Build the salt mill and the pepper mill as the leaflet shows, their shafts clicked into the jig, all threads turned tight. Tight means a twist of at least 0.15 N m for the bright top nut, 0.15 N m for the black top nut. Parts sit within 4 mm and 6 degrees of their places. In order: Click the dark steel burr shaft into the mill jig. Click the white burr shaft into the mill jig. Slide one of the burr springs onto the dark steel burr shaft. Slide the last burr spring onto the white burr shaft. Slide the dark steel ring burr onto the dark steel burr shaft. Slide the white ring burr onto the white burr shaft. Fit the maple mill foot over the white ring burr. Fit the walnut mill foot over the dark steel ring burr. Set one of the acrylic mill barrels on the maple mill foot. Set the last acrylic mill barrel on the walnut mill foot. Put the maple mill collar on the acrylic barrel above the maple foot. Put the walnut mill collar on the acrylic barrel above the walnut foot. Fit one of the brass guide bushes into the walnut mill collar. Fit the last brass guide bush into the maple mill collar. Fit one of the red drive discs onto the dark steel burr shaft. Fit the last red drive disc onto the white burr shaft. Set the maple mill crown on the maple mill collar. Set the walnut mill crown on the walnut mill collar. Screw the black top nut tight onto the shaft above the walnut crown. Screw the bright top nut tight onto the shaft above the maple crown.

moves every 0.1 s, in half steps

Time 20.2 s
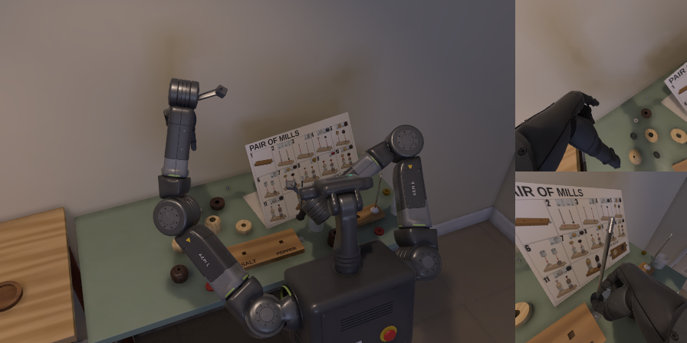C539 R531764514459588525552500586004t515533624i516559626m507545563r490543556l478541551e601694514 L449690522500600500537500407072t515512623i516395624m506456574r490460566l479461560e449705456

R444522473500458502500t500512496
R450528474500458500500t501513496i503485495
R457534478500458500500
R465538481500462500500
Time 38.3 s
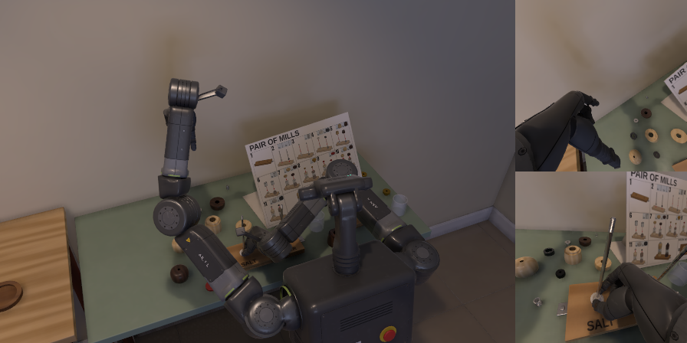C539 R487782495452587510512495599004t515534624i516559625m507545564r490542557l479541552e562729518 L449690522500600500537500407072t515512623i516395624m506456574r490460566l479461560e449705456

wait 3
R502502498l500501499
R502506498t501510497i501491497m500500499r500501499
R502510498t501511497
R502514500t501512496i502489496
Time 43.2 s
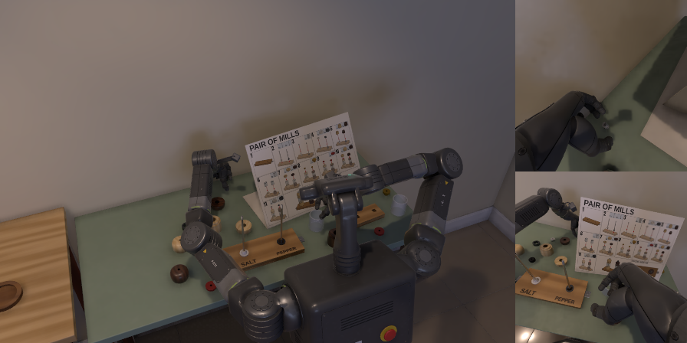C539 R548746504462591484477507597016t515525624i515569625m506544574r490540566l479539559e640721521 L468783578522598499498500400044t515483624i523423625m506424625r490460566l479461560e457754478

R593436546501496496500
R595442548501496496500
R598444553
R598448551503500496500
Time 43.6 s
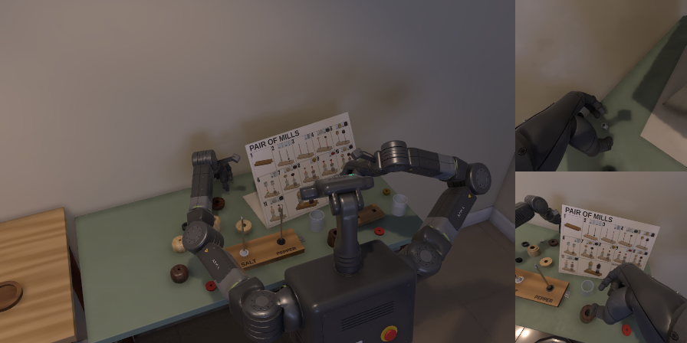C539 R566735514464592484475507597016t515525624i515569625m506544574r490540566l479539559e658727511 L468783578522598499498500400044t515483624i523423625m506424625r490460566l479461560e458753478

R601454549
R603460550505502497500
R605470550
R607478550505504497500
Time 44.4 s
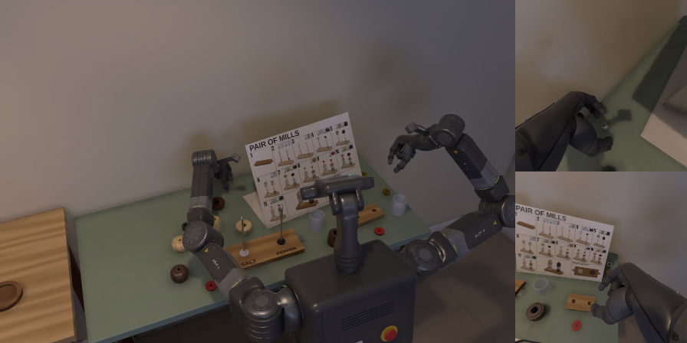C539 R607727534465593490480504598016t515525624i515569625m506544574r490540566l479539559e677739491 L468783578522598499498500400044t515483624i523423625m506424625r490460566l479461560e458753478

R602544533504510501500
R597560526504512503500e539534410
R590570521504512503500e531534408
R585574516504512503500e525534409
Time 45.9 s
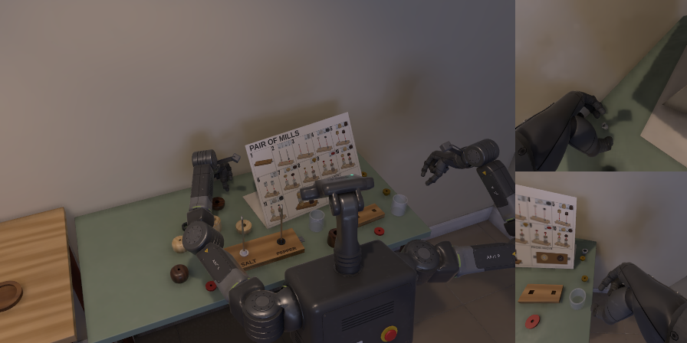C539 R637748542461592497492500600016t515525624i515569625m506544574r490540566l479539559e687750462 L468783578522598499498500400044t515483624i523423625m506424625r490460566l479461560e458754478

hold
R496496497
hold
hold
Lt500497500i500502500m500503500
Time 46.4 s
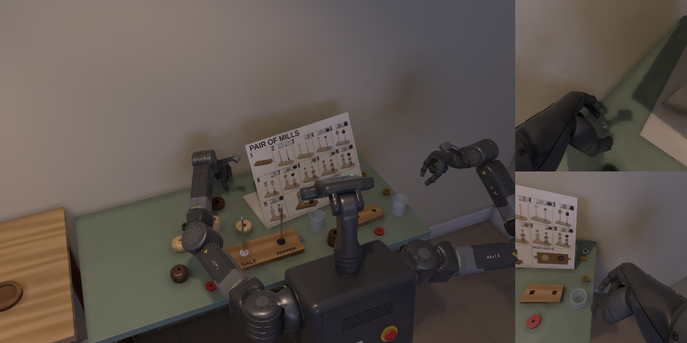C539 R636748542461592497492500600016t515525624i515569625m506544574r490540566l479539559e687749462 L468782577522598499498500400044t515483624i523423625m506424625r490460566l479461560e457754478

L498500500500500502500t500495500i500504500m500505500
L498502502i500504500
L498506502501500504500t500496500i500504500m500505500
L498508502501500506500t500496500i500504500m500505500
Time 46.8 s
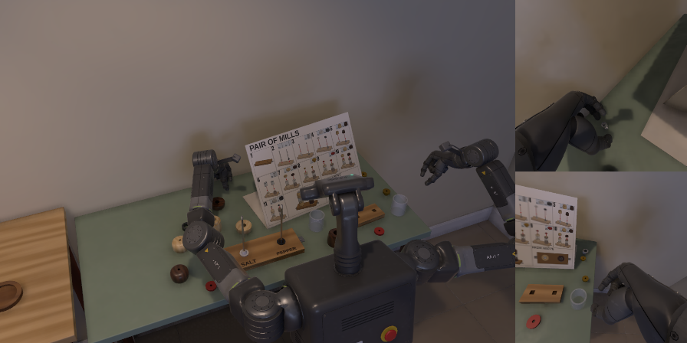C539 R636748542461592497492500600016t515525624i515569625m506544574r490540566l479539559e687749462 L468783578521598499498500400035t515478624i523428625m506429625r490460566l479461560e458754478

L496510501500500508500t500496500i500504500
L498510502500500508500t501500500i501500500m500501500
L498510502500500508500t501495499i500502500m500502499r500500499l500500499
L500510500501500506500t500499500i500499500m501500500r500501500l501500500
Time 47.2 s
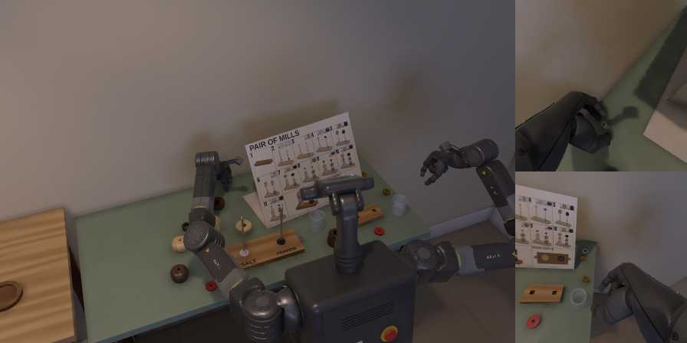C539 R636748542461592497492500600016t515525624i515569625m506544574r490540566l479539559e687749462 L468786579515599499498500400029t515475624i524430625m506433625r490460566l479461560e459754479

L498510500501500506500t500494499i499503499m500503499r500500499l500500499
L500510498t500491498i499505499m500505499r500500497l500500497
L498510498t500501500i500502500m500499500r500499500l500500501
L498508498i501500501m500497501r500500501l500500501
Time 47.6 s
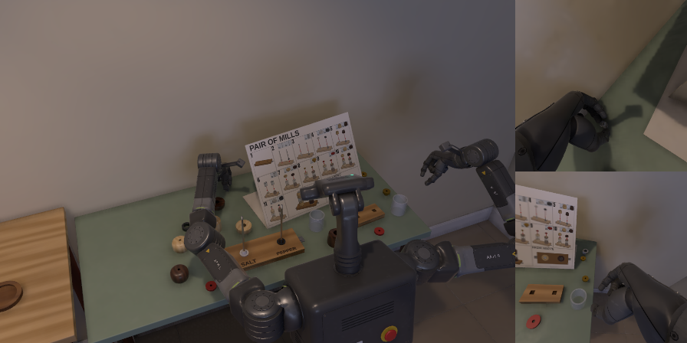C539 R636748542461592497492500600016t515525624i515569625m506544574r490540566l479539559e687749462 L468788579512599500498500400018t515468623i523434624m506436624r490460564l479461558e459756478

L498506498
L498498498
hold
Lm500496502
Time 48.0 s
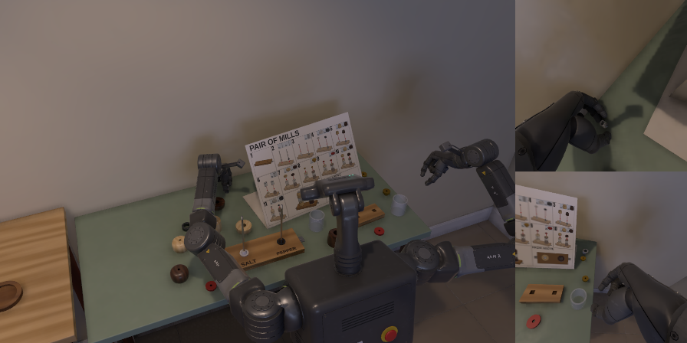C539 R636748542461592497492500600016t515525624i515569625m506544574r490540566l479539559e687749462 L467788579512599500498500400025t515474624i524433625m506434624r490460566l478461559e459756479

hold
Lm500496502
hold
Lt500498500i500504500m500501501
L499498496t500496501i500505500m500504501
Li500506500m500504500
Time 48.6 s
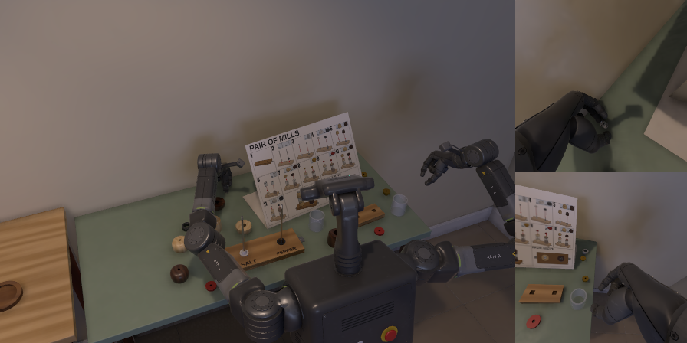C539 R636748542461592497492500600016t515525624i515569625m506544574r490540566l479539559e687749462 L467788579512599500498500400022t515472624i524436626m506435625r490460566l478461559e459756479

Lt500496500i500506500m500505500
Lt500494500i500506500m500506500
Li500506500
Lt500495500i500506500m500505500
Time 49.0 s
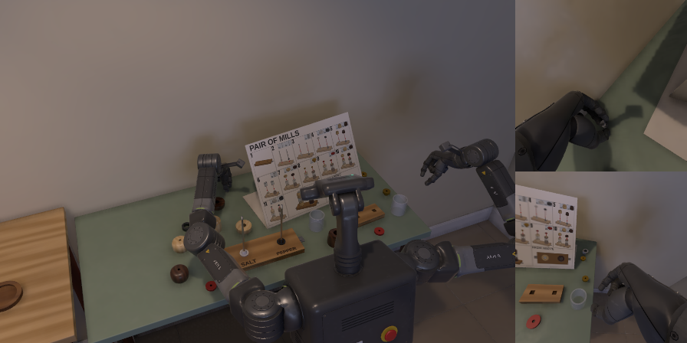C539 R636748542461592497492500600016t515525624i515569625m506544574r490540566l479539559e687749462 L467788579512599500498500400010t515467625i524443626m506441625r490460566l478461559e459756478

Lt500495500i500506500m500505500
Lt500495500i499505500m500505500
Lt500498499i499502499m500501500
Lt500493497i499503498m500501498r500500499l501500499
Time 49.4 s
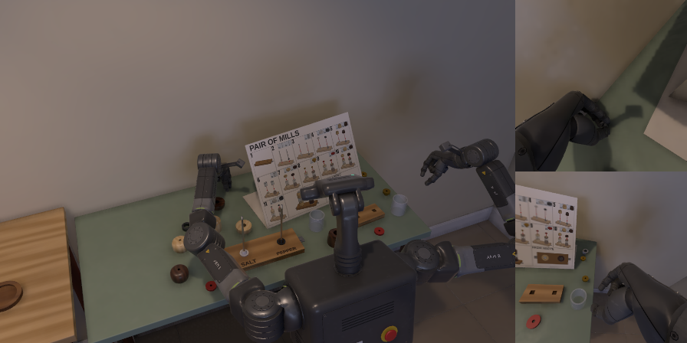C539 R636748542461592497492500600016t515525624i515569625m506544574r490540566l479539559e687749462 L467788579512599500498500400004t515465625i524447626m506445626r490460566l478461559e459756478

Li499503498m500501498r500500497l501500497
hold
L500496498r500500497
Lr500500497l500500498
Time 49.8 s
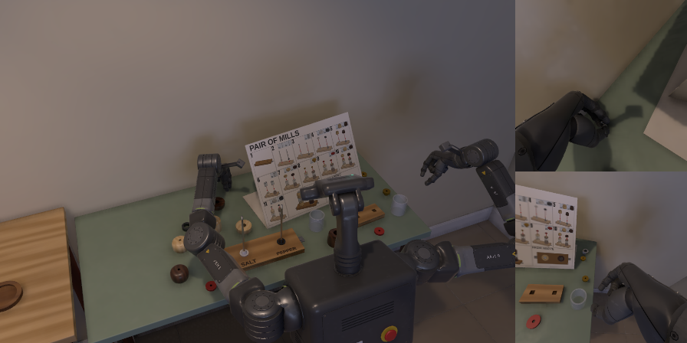C539 R636748542461592497492500600016t515525624i515569625m506544574r490540566l479539559e687749462 L467788579512599500498500400003t515464624i524447625m506444625r490460563l479461557e459756478

hold
hold
Lt501495499m500503499r500499498l500499498
hold
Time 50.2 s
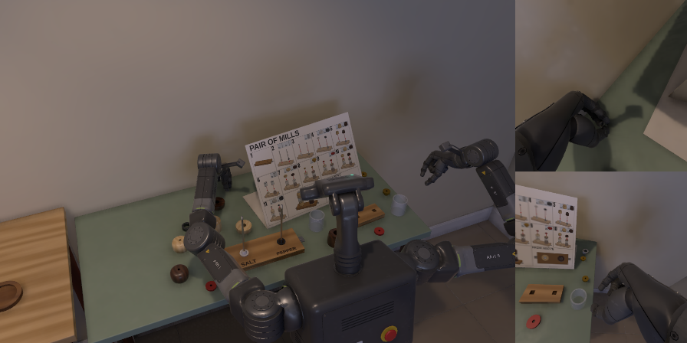C539 R636748542461592497492500600016t515525624i515569625m506544574r490540566l479539559e687749462 L467788579512599500498500400004t515464624i524447625m506444625r490460560l479460554e459756478

hold
L498490498501500496500
L497478493500500492500
L497460481500498488500
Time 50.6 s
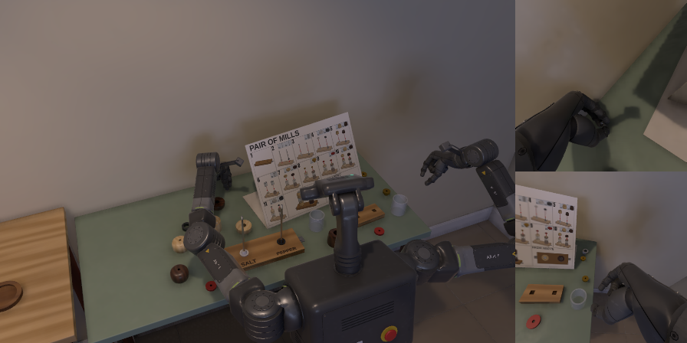C539 R636748542461592497492500600016t515525624i515569625m506544574r490540566l479539559e687750462 L468786579516599500498500400004t515464624i524447625m506444625r490459559l479460554e459755478

L498442465501498486500
L502430443500498490500
L506422424499496496500
L514418413
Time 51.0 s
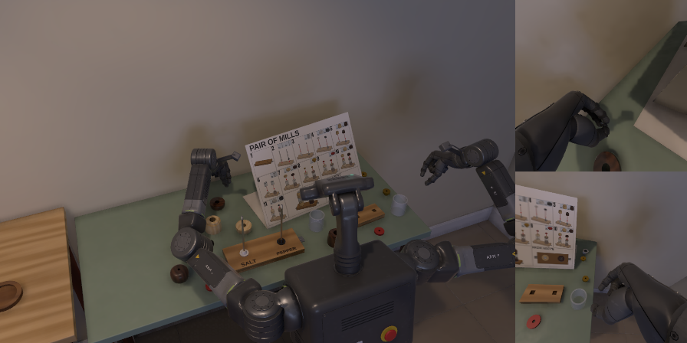C539 R636748542461592497492500600016t515525624i515569625m506544574r490540566l479539559e687750462 L468773568521598500500500400004t515464624i524447625m506444625r490459559l479460554e450754472

L519416408500496502500
L527418409500496502500e457476459
L531418410500494502500
L539418412498494502500
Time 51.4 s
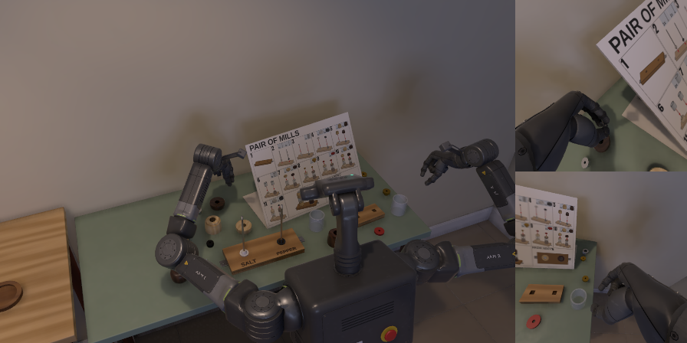C539 R636748542461592497492500600016t515525624i515569625m506544574r490540566l479539559e687749462 L474757551519598501504501400004t515464624i524447625m506444625r490459559l479460554e441751464

L543420412498496502500
L550424416497496504500
L554426418499496504500
L562428418500494502500
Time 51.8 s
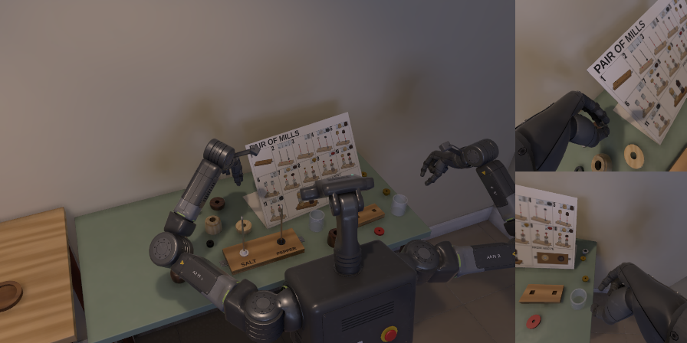C539 R636748542461592497492500600016t515525624i515569625m506544574r490540566l479539559e687749462 L483743536517599502507500400004t515464624i524447625m506444625r490459559l479460554e439745461

L566434419500494502500
L574442420498494502500e508440501
L580448421497494504500e504416489
L584462422499494504500e509408485
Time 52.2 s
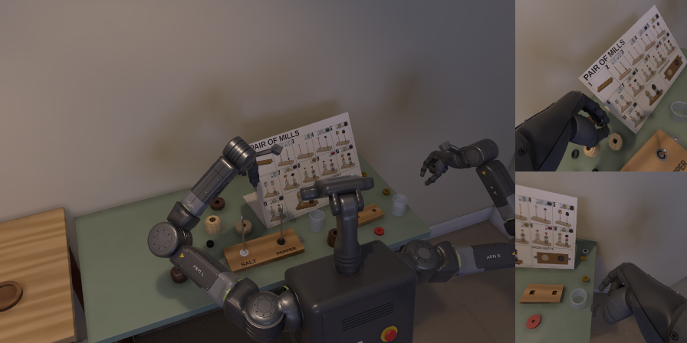C539 R636748542461592497492500600016t515525624i515569625m506544574r490540566l479539559e687749462 L497733521515599502511500401004t515464624i524447625m506444625r490459559l479460554e439734460

L587478425499492504500e514416488
L588498431500492502500e520428493
L580516442498492502500e524438500
L559530458498494502500e520464504
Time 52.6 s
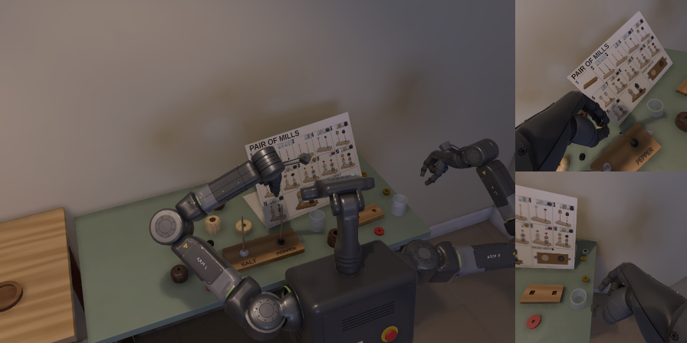C539 R636748542461592497492500600016t515525624i515569625m506544574r490540566l479539559e687749462 L513734509512599502517500401004t515464624i524447625m506444625r490459559l479460554e443719459

L536536472498496502500
L515528486
L505516495
L500508498
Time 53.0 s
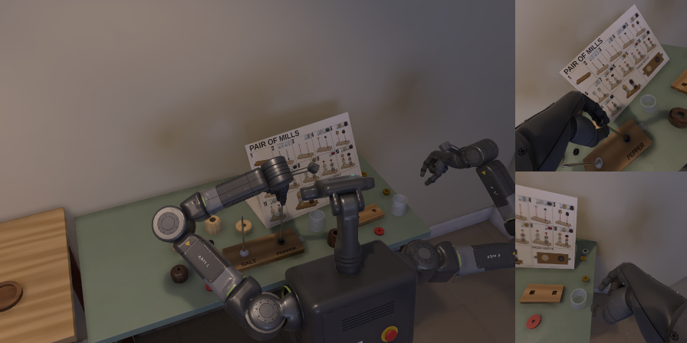C539 R636748542461592497492500600016t515525624i515569625m506544574r490540566l479539559e687749462 L517739507512599502518500402004t515464624i524447625m506444625r490459559l479460554e444718460

hold
hold
L498498498
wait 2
L498500498
L498502498
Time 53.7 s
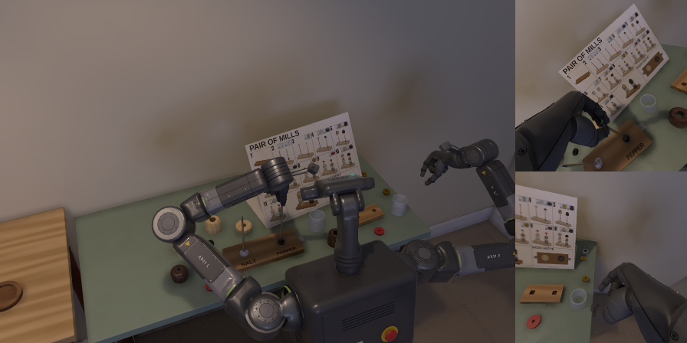C539 R636748542461592497492500600016t515525624i515569625m506544574r490540566l479539559e687749462 L517739507512599502518500402004t515464624i524447625m506444625r490459559l479460554e444719460

L498504500
L498506500
L498510498
L498510498
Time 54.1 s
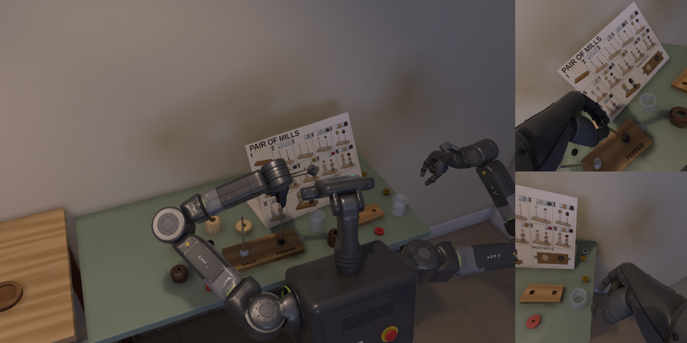C539 R636748542461592497492500600016t515525624i515569625m506544574r490540566l479539559e687749462 L517741507512599502518500402004t515464624i524447625m506444625r490459559l479460554e444720460

L498508498
L498506498
hold
hold
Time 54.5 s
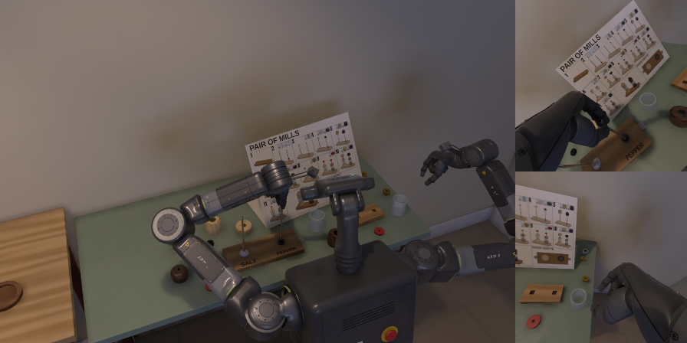C539 R636748542461592497492500600016t515525624i515569625m506544574r490540566l479539559e687749462 L517742507512599502518500402004t515464624i524447625m506444625r490459559l479460554e443721460

Lt502494498i499502499r500499499
hold
hold
L498504498
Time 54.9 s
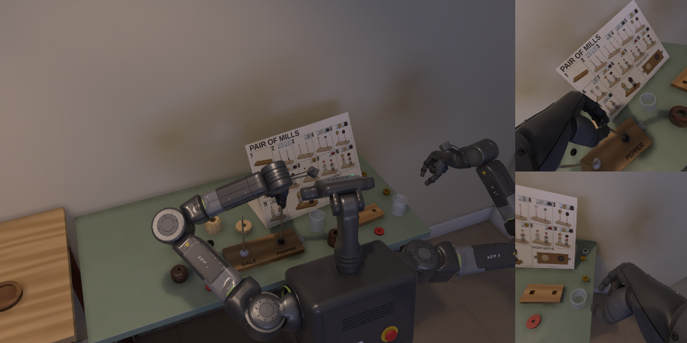C539 R636748542461592497492500600016t515525624i515569625m506544574r490540566l479539559e687749462 L517742507512599502518500402003t516463624i524446626m506444625r490458559l479460553e443721460

L498512498500500498500
L497526495501500492500
L495536495503500484500
L493544497505500474500
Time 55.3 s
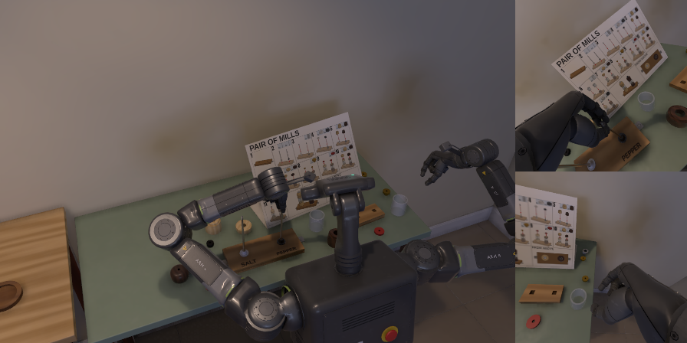C539 R636748542461592497492500600016t515525624i515569625m506544574r490540566l479539559e687749462 L516748507518598503518500402004t516463624i524446626m506444625r490458559l479460553e441725459

L492546499506500467500t500495499i499504499
L493552497507500465500
L493560497506500467500
L494572497504500476500
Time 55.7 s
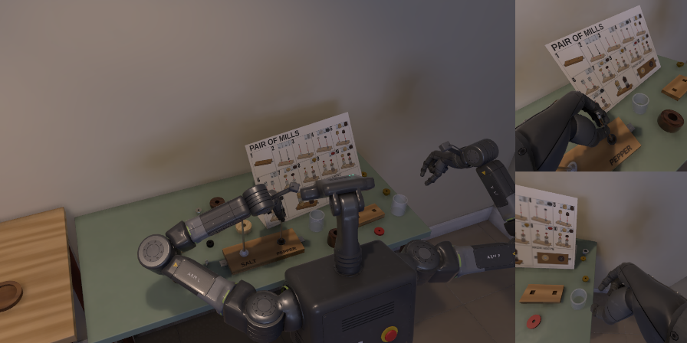C539 R636748542461592497492500600016t515525624i515569625m506544574r490540566l479539559e687749462 L516758507539592507518500402004t516464625i524446626m506444625r490458559l479460553e433739452

L496584497503500486500e479560470
L499586496
L498582498t499495499m500502500r499500501
L500562498t499496499i500503499m500501500l500500501
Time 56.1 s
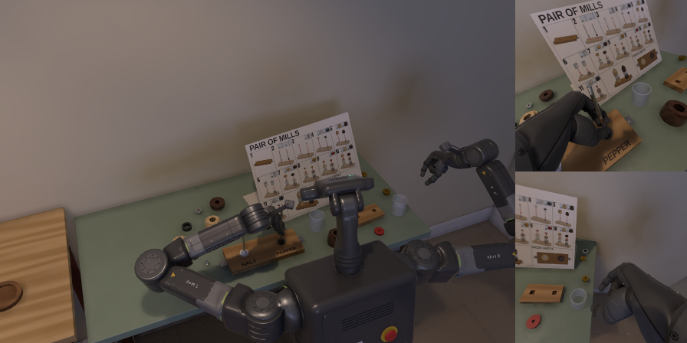C539 R636748542461592497492500600016t515525624i515569625m506544574r490540566l479539559e687749462 L516774507542590507518499402004t516464625i524446626m506444625r490458559l479460553e430750447

L498546498
L498524498r500500501
L498512498
hold
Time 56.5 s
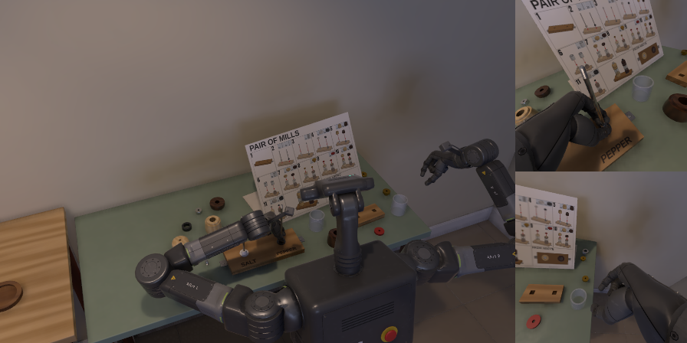C539 R636748542461592497492500600016t515525624i515569625m506544574r490540566l479539559e687749462 L516779507542591507518500402004t515464625i525446626m507444625r490459560l478460554e429754446

L498500498
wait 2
Lt500495498m499503499
Lt500496499m500502499
L498498498500502500500t500499500i500501500m500501500
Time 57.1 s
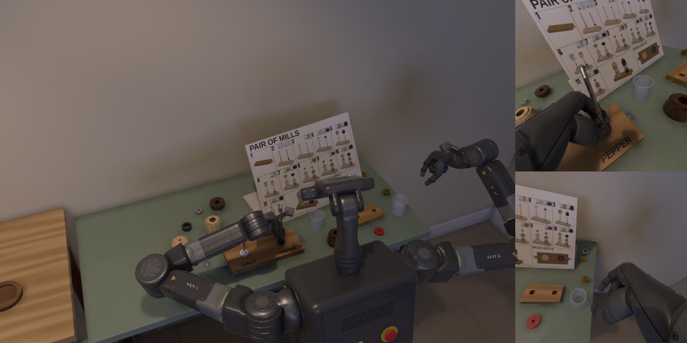C539 R636748542461592497492500600016t515525624i515569625m506544574r490540566l479539559e687749462 L516779507542591507518500402004t515464624i525446626m506444625r490459560l478460554e429754446

L498498498500506500500t500501500i500499500m500499500
Lt500501500i500498500m500498500
Lt500502500i500498500m500497500
L496490497t500503500i500497500m500497500
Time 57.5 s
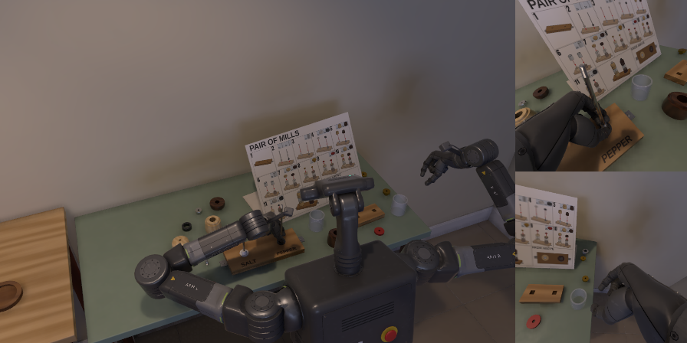C539 R636748542461592497492500600016t515525624i515569625m506544574r490540566l479539559e687749462 L516779507542591506515499401008t515465625i525444626m506442625r490459560l478460554e429754446

L491480496t500506500i500493500m500495500r500500501l500500501
L482460497502498500500t500510500i499488500m500490500r500501503l500500502
L476444498502496500500t500514500i499484500m500486500r500502503l500500503
L473422503500498502500t500512500i499486500m500487500r500502503l500500502
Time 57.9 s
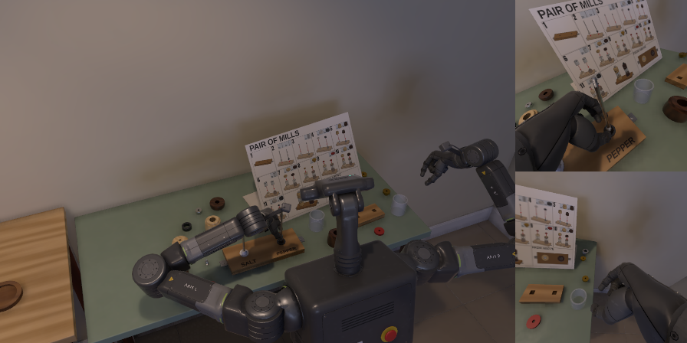C539 R636748542461592497492500600016t515525624i515569625m506544574r490540566l479539559e687749462 L513773507542591507516500401028t515475625i524433626m506432625r490460562l478460556e428751444

L472408511499502506500r500500502l501500502e502444502
L472392521500508510500m500496500r500500502e508434512
L471386525500510512500
L463384522500514512500r500500502l500501501
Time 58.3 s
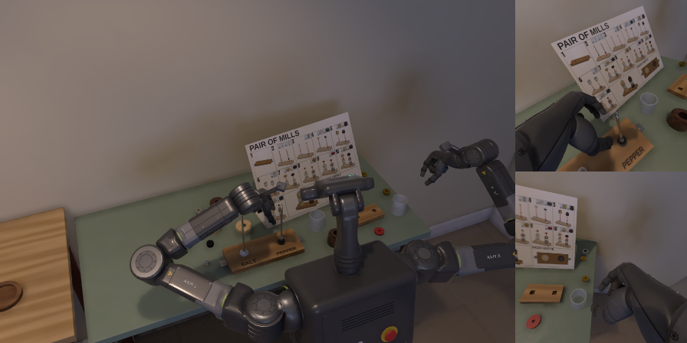C539 R636748542461592497492500600016t515525624i515569625m506544574r490540566l479539559e687749462 L508755510537593505513500401044t515482625i524424626m506424625r490460565l479460558e429740446

L455384512500516512500
L442394497500518512500
L428406482502520513500l501500501
L415432466502522513500
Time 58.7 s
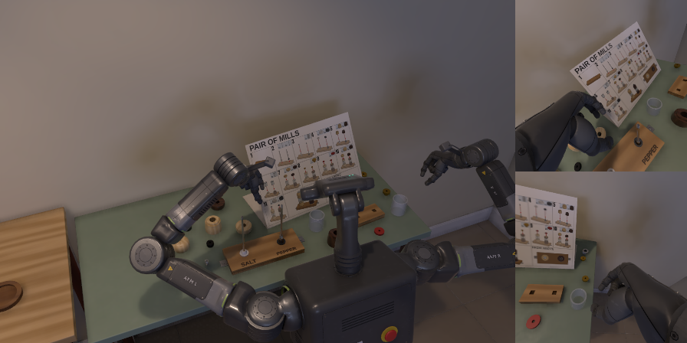C539 R636748542461592497492500600016t515525624i515569625m506544574r490540566l479539559e687749462 L498734511530595501501501400044t515483625i524424626m506424625r490460566l478461559e430731445

L407458454502524513500
L404494446502522513500e469518427
L407526442502520513500
L415558443501516514500
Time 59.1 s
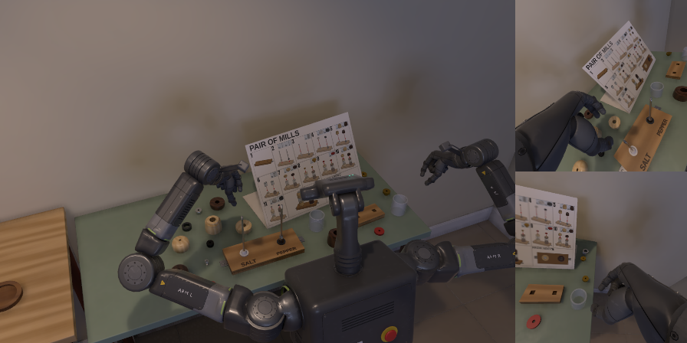C539 R636748542461592497492500600016t515525624i515569625m506544574r490540566l479539559e687749462 L480732501522598499487502401044t515483625i524424626m506424625r490460566l479461560e424734432

L424578449501512514500
L435592455501510514500
L442602461501508514500
L451608467501504514500
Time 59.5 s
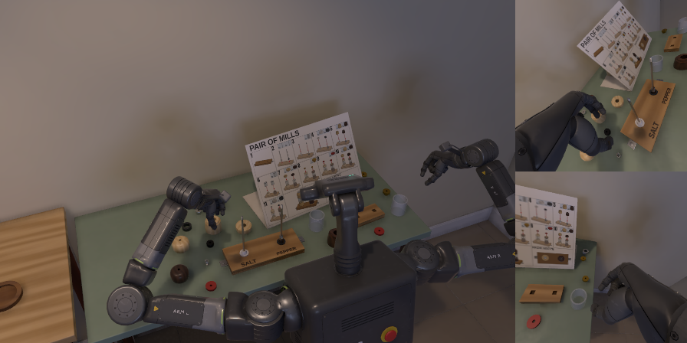C539 R636748542461592497492500600016t515525624i515569625m506544574r490540566l479539559e687749462 L466748493512599499479501402044t515483625i524424626m506424625r490460566l479461560e421743414

L456610474501502514500
L461612479501502514500
L467604482502502513500
L476582487502500511500
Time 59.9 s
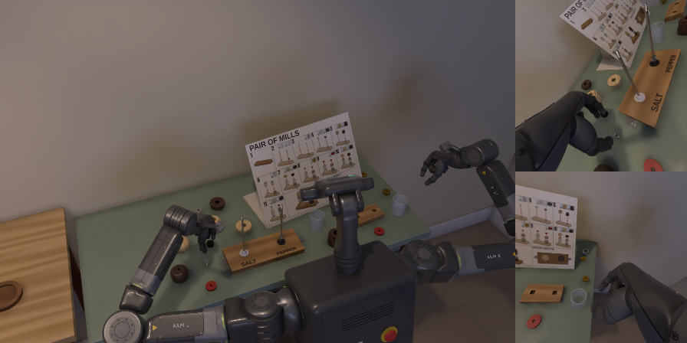C539 R636748542461592497492500600016t515525624i515569625m506544574r490540566l479539559e687749462 L458770489503600499478500402044t515483625i524424626m506424625r490460566l479461560e421748398

L485554491
L493526497
L496510497500500502500
hold
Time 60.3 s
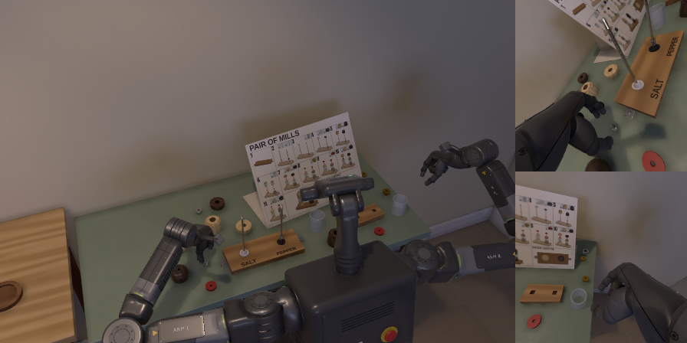C539 R636748542461592497492500600016t515525624i515569625m506544574r490540566l479539559e687749462 L456777487500600500478500402044t515483625i524424626m506424625r490460566l479461560e422748394

hold
hold
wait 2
L500500502
hold
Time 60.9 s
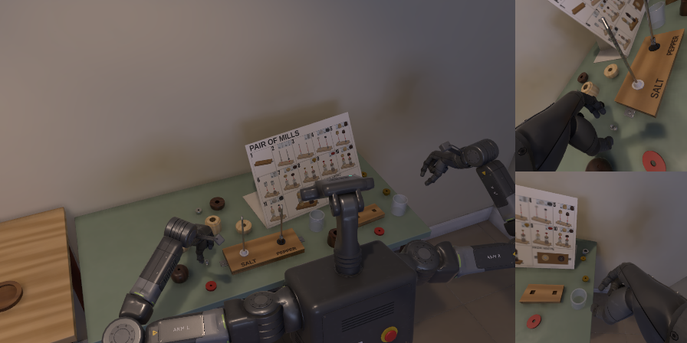C539 R636748542461592497492500600016t515525624i515569625m506544574r490540566l479539559e687749462 L456777488500600500478500402044t515483625i524424626m506424625r490460566l479461560e422748394

hold
hold
L498512500t500496500i500505500m500503500
L500526500t500494500i500507500m500505500
L500540500i500507500m500505500
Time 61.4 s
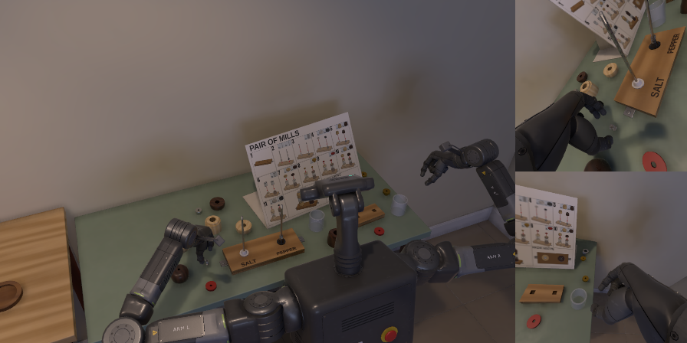C539 R636748542461592497492500600016t515525624i515569625m506544574r490540566l479539559e687749462 L456779488500600500478500402038t515480625i524428626m506426625r490460566l479461560e422749394

L500544498t500495500i500508500m500505500
L500538498t500495500i500507500m500505500
L500528500t500495500i500508499m500505500
L500514500t500495500i500508499m500505500
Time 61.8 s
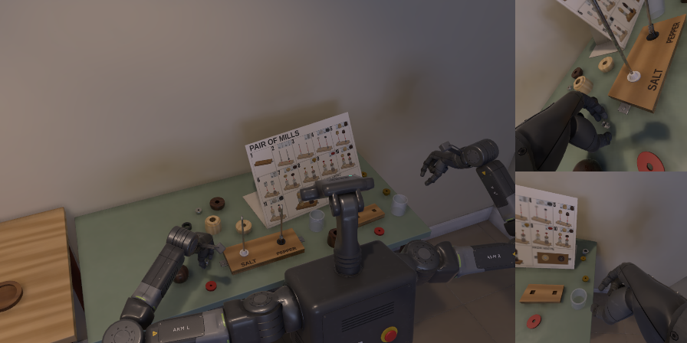C539 R636748542461592497492500600016t515525624i515569625m506544574r490540566l479539559e687749462 L456787488500600500478500402025t515474625i524437626m506432625r490460566l479461560e422749393

Lt500494500i500507500m500505500
Lt500495500i500505500m500505500
Lt500494500i500505500m500505500
Lt500494500i500506500m500505500
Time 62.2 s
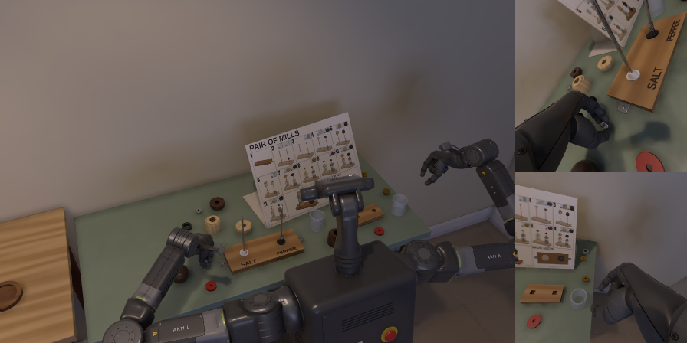C539 R636748542461592497492500600016t515525624i515569625m506544574r490540566l479539559e687749462 L456787488500600500478500402012t515468625i524444626m506438625r490460566l479461560e422749392

Lt500494500i500506500m500505500
Lt500494500m500505500
Lt500498499m500501499
Lt500494497i499503498m500502498r500500498l500500499
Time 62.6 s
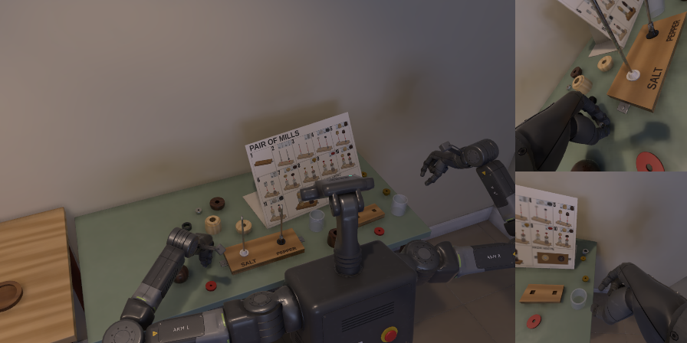C539 R636748542461592497492500600016t515525624i515569625m506544574r490540566l479539559e687749462 L456787488500600500478500402003t515464625i524449626m506442626r490460566l479461560e422749392

Lt500493497m500503498r500500497l500500497
Lt500493498i499502499m500505498
Lt500495499i500501500r500500497
Lt500496499r500500497l500500498
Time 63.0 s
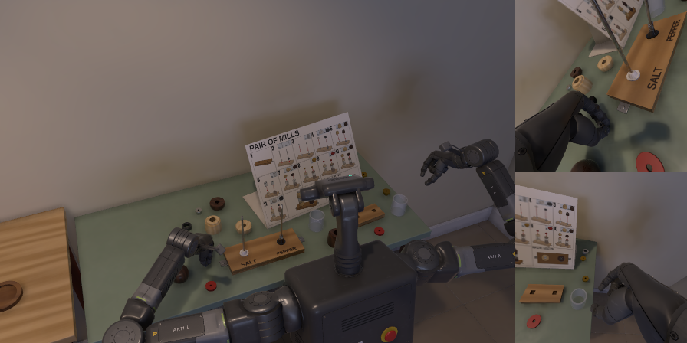C539 R636748542461592497492500600016t515525624i515569625m506544574r490540566l479539559e687749462 L456787488500600500478500402001t516462624i523450625m507441625r490460563l479461557e422749392

Lt500498500i500501500m500502500r500500499l500500499
Lt500499500i500500499m500499500r500500501l500500501
Lt500501500i500499500
Lt500501499i500497499m500498499
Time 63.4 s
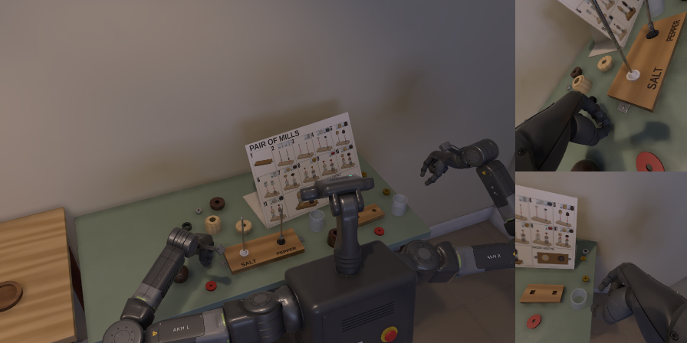C539 R636748542461592497492500600016t515525624i515569625m506544574r490540566l479539559e687749462 L456787488500600500478500402003t516463625i524450625m507440626r490460563l478461557e422749392

Lt500502499i500497500m500498500r500500501
Lt500503500i500496500m500497500
Lt500509500i500486501m500492500r500500501l500500501
Lt500514501i500481501m500487500r500500501
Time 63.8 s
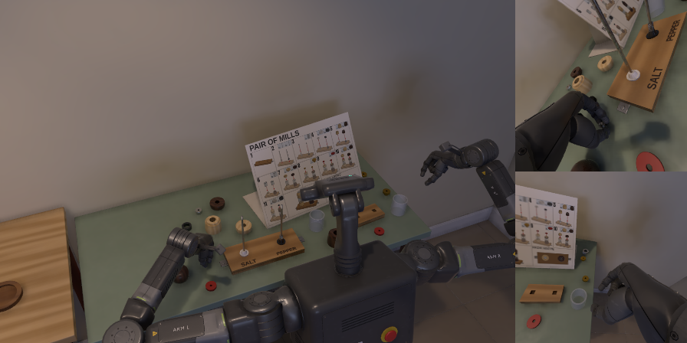C539 R636748542461592497492500600016t515525624i515569625m506544574r490540566l479539559e687749462 L456787488500600500478500402011t516467624i524445625m507436625r490460564l478461558e422749392

Lt500516500i500479500m500485500r500500502l500500502
Lm500491500
Lm500497500r500499501
Li500498500
